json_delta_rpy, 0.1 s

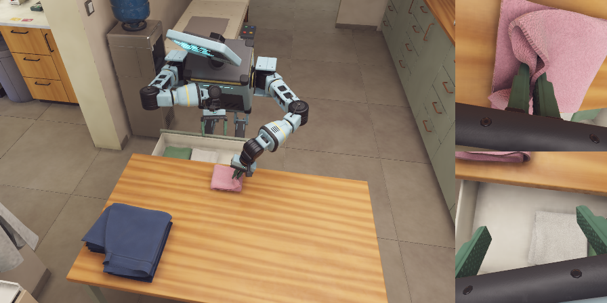R 410 30 919, 53 10 -84, 32 -94 9, 101. L 611 174 834, 2 -37 -93, 4 -93 37, 6. Base. Camera 1671 326 2033, -71 -13 -69, -17 98 0

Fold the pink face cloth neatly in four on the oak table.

{"left": {"position": {"x": -0.2, "y": 1.1, "z": 0.1}, "rotation": {"roll": 0.6, "pitch": 0.1, "yaw": 0.0}, "grip": 0.19}}
